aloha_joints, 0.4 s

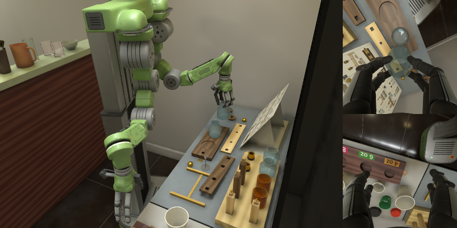R joints 87 -28 59 81 120 148 -57, 100 -532 149, 0 0 -100, 0 100 0, 126, tips 18 -74 147, 18 74 147, -18 74 147, -18 -74 147. L joints -4 -26 58 86 104 165 61, 416 178 180, 1 1 -100, -68 74 0, 29, tips 19 22 146, 18 -23 146, -18 -24 146, -18 24 146. Torso joints 736. Base. Camera 410 -1109 878, -20 84 -51, 98 19 -6
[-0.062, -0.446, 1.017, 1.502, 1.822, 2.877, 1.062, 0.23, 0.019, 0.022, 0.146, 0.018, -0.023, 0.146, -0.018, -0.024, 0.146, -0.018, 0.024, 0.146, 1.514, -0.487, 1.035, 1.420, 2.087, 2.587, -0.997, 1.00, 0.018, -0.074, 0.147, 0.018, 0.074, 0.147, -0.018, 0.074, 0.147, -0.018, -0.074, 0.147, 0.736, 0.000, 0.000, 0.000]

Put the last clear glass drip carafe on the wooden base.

[-0.361, -0.572, 1.069, 1.570, 1.822, 2.884, 1.355, 0.12, 0.018, 0.007, 0.140, 0.018, 0.000, 0.137, -0.018, 0.001, 0.137, -0.018, 0.000, 0.137, 1.514, -0.487, 1.035, 1.420, 2.087, 2.588, -0.997, 1.00, 0.018, -0.074, 0.147, 0.018, 0.074, 0.147, -0.018, 0.074, 0.147, -0.018, -0.074, 0.147, 0.736, 0.000, 0.000, 0.000]
